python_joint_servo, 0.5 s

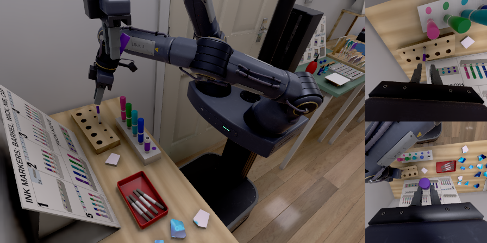R joints -31 44 -14 40 -9 103 23, 552 -70 400, 0 1 -100, 7 100 1, 19. L joints -33 81 42 44 -70 73 48, 542 -252 148, 31 -8 -95, 34 94 3, 22. Torso joints 531. Base. Camera 760 401 631, -54 -54 -65, -77 62 12
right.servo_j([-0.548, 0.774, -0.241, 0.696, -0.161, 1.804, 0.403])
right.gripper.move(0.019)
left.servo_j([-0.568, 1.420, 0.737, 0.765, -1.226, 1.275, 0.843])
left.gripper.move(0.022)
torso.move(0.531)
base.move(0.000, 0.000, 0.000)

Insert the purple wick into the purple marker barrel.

right.gripper.move(0.000)
left.servo_j([-0.566, 1.437, 0.740, 0.753, -1.217, 1.255, 0.857])
